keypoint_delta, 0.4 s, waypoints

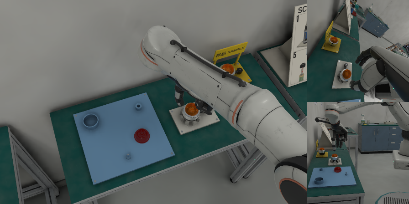R 165 757 481, -1 100 0, 100 1 -2, 75, tips 21 18 176, 34 115 178, 9 114 178, -14 57 88, -30 55 82. Camera 880, 3 84 53, 100 -4 0

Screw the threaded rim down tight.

R514458466505500499496500499t500500500i500500500m500499500r500500504l500500502
